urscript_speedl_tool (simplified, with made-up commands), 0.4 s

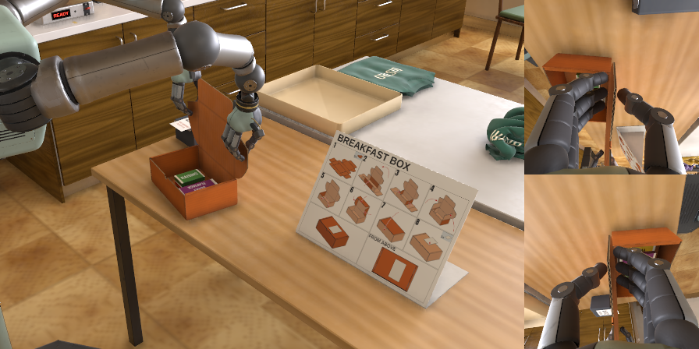R -55 815 1516, -11 98 18, -85 0 -52, 11, tips 0 -15 145, 23 11 147, 0 13 147, -23 13 147. L -220 813 1786, 11 98 -18, 85 0 52, 13, tips 0 17 145, 23 -14 146, 0 -13 147, -23 -16 146. Base. Camera 1011, 0 51 86, 100 0 0

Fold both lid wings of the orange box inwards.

right: speedl(in_tool([0.001, 0.000, 0.000, 0.00, 0.00, 0.00]), a=5)
right: rq_move(255)
right: set_thumb([0.000, 0.014, 0.000])
right: set_index([0.000, -0.013, 0.000])
right: set_middle([0.000, -0.014, 0.000])
right: set_ring([0.000, -0.015, 0.000])
left: speedl(in_tool([0.000, -0.004, 0.000, 0.01, -0.02, -0.23]), a=5)
left: rq_move(255)
left: set_thumb([0.000, -0.011, 0.000])
left: set_index([0.000, 0.014, 0.000])
left: set_middle([0.000, 0.014, 0.000])
left: set_ring([0.000, 0.014, 0.000])
set_base([0.000, 0.000, 0.000])
